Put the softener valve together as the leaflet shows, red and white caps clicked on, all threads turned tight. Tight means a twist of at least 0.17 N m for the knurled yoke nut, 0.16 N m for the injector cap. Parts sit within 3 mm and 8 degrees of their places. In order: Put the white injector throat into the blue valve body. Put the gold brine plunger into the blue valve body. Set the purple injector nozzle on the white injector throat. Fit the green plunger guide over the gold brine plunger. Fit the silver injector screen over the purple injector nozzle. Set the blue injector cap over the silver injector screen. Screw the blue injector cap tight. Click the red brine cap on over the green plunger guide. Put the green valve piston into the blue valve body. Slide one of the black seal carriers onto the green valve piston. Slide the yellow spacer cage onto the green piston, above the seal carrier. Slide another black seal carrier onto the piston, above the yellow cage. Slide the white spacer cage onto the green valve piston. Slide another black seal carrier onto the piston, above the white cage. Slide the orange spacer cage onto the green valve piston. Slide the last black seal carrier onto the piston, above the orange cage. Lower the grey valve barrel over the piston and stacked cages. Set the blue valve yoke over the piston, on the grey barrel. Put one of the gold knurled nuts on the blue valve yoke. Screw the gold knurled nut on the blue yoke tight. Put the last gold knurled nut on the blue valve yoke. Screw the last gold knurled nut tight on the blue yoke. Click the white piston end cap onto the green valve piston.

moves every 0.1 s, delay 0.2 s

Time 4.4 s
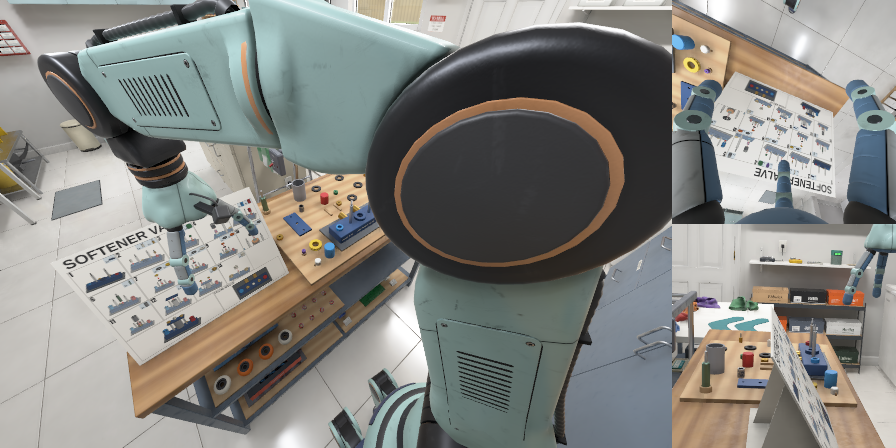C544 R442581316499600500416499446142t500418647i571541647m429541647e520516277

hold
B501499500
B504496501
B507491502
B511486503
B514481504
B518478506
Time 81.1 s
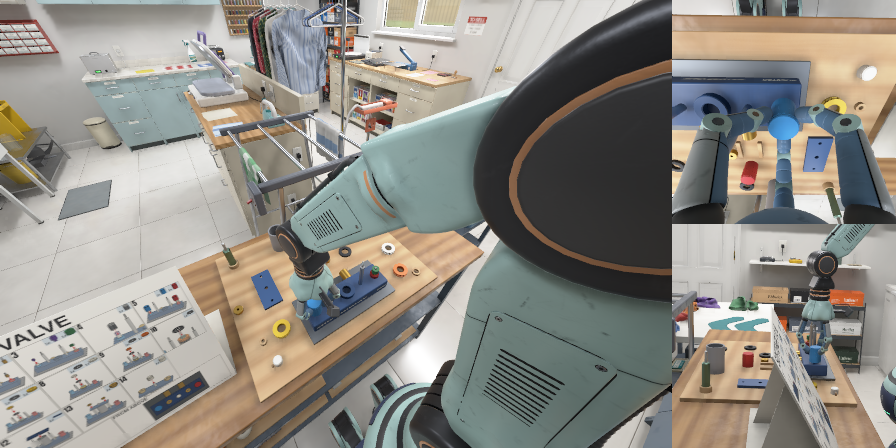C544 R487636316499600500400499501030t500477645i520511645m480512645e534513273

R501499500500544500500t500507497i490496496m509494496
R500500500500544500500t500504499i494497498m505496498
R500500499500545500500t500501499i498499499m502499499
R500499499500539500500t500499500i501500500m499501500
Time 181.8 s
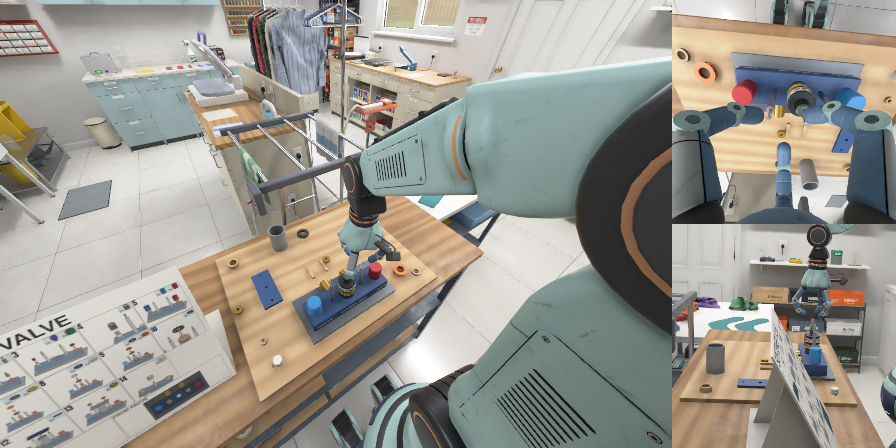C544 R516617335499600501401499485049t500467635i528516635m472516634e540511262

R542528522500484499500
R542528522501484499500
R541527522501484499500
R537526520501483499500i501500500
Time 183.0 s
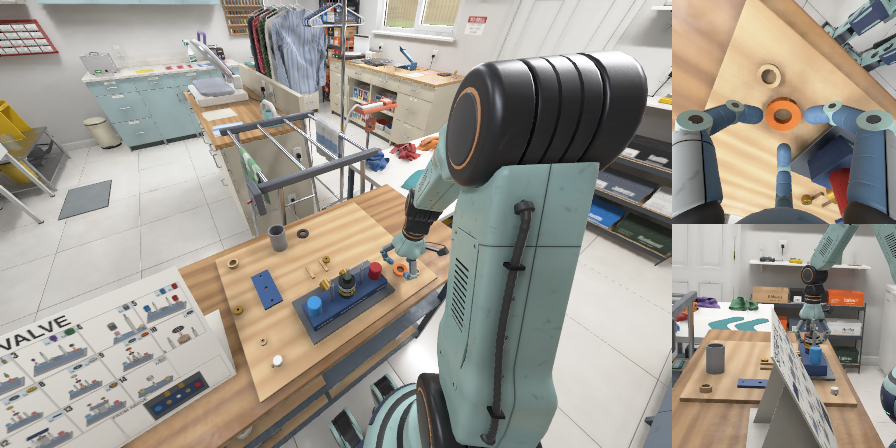C544 R553651354500600500420500440051t500467635i529517635m471517634e542521299

R500507500
R500514500
R500516500
R500513500
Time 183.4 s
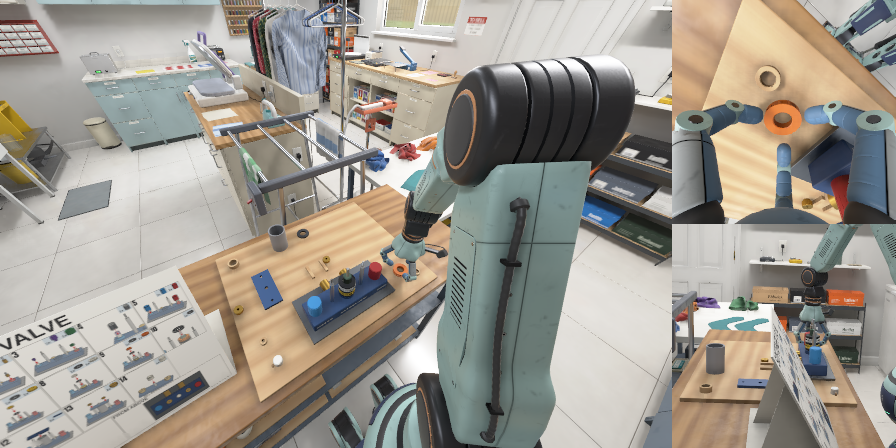C544 R553654354500600500420500440051t500467635i529517635m471517634e542522301

R500507500
hold
hold
Rt500505498i496498498m505497498
hold
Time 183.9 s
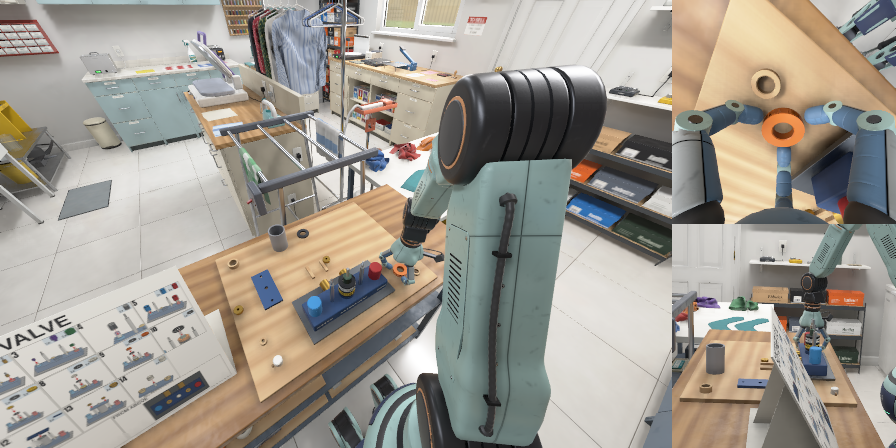C544 R554658354500600500420500440051t500467634i529517634m471517634e542524305

Ri496498499m504498499
Ri496497500m505497500
Rt500498501i498499499m502499499
Rt500503499i493496496m508496496
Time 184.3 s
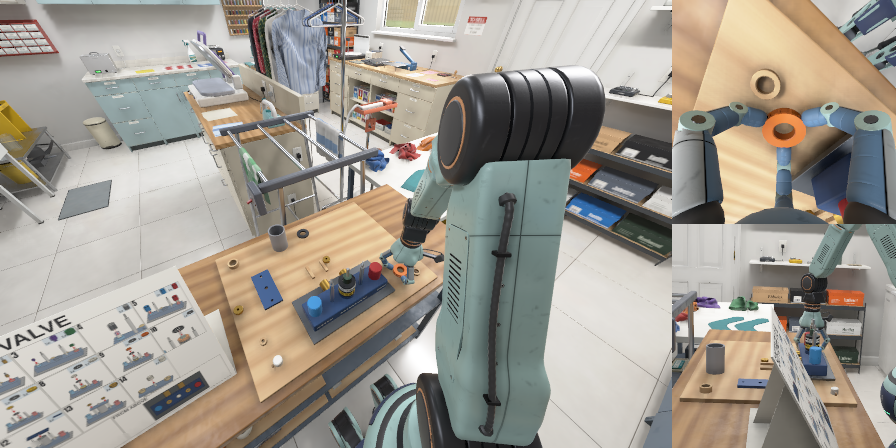C544 R553658354500600500420500440042t500471633i525515633m475515633e542524305

Rt500508497i487493492m513493492
Rt500510496i486493492m514492492
Rm513493493
hold
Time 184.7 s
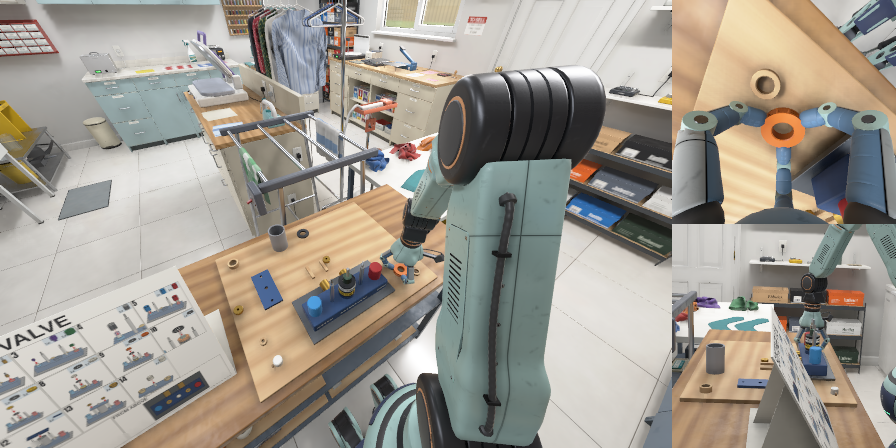C544 R553658354500600500420500440039t500471633i524513631m477513632e542524305

hold
R500489500i488494494
R499476499
R494465496
R488459493500501500500
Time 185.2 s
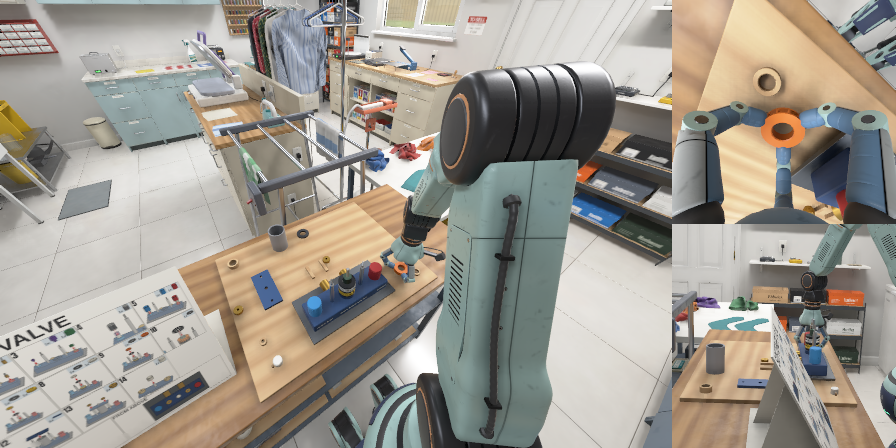C544 R553655354500600500420500440039t500471633i524513631m477513632e542523303

R481461490500506500500
R476466487500512499500
R470469483499515499500
R466468481499515500500
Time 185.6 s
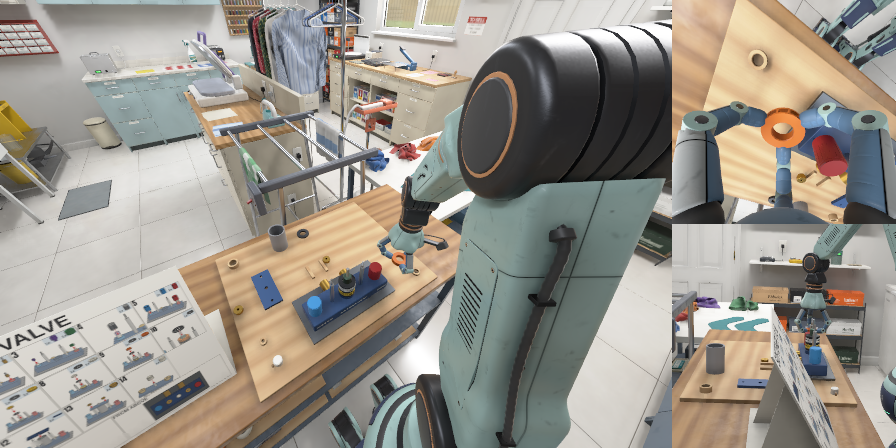C544 R547638351500600501416501445039t500471633i524513631m477513632e539517289

R464468480500514500500
R463467480500514500500
R463467480499514500500t500509495m512493493
R463467480499514501500
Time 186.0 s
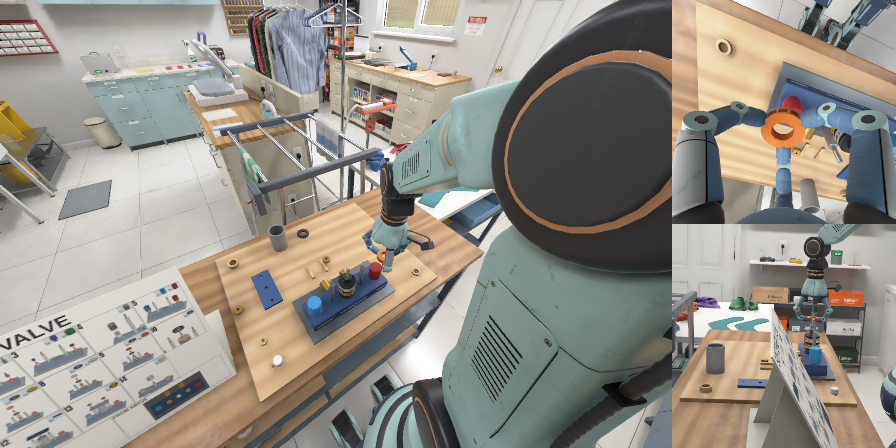C544 R532624343502600501406502465039t500471633i524513631m477513632e537512273

R464468481500514501500
R465473481500514500500
R469491484499512500500
R475511488499509501500
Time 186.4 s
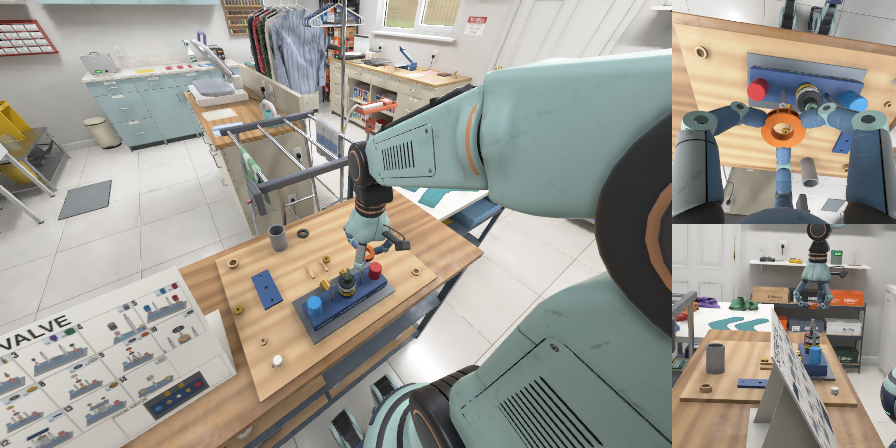C544 R517610334502600501401502486039t500472632i524513631m477513632e541511260

R485529494
R495537497
R499532499
R500522500
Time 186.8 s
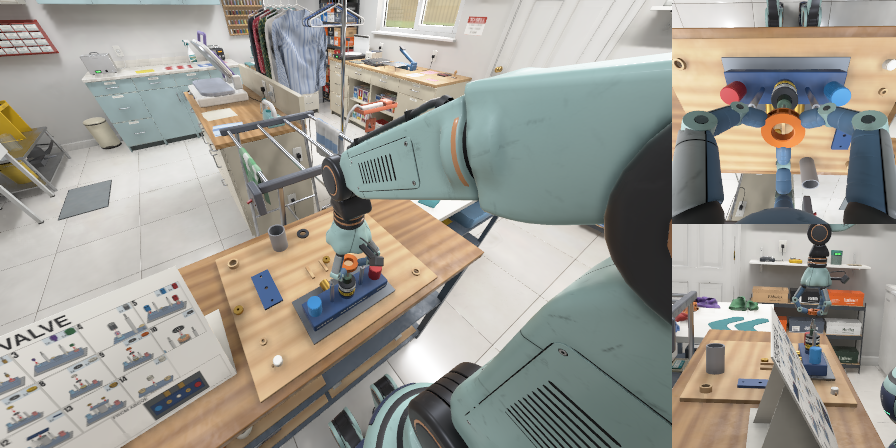C544 R508617330502600500400502496039t500472632i524513631m477513632e542511261

R500511500
R500504500
Ri488493495m511492494
hold
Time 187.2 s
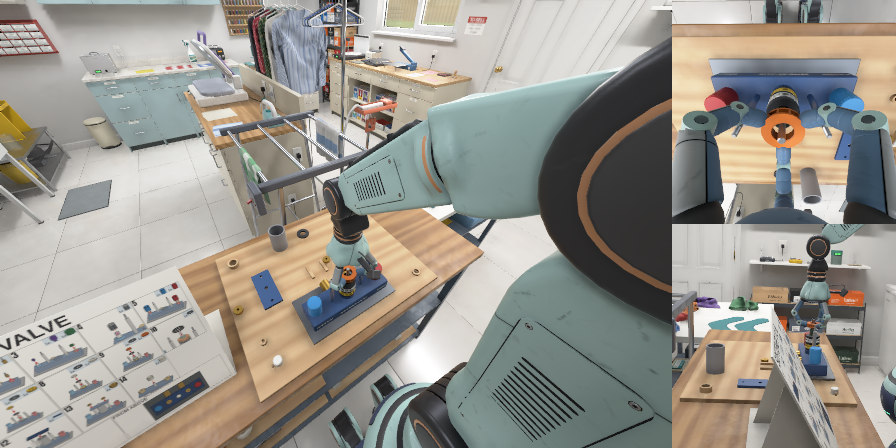C544 R508625329501600500400501496039t500472632i524513631m477513632e539511266

hold
R501501500
R501503501
R500505501
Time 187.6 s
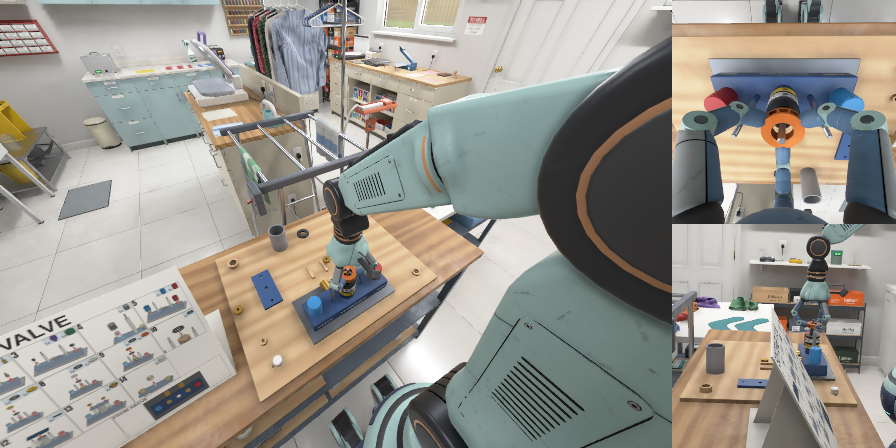C544 R508625329501600500400501496039t500471632i523513632m476512632e539511266

R500505500
R500505500
R500506500
R500506500
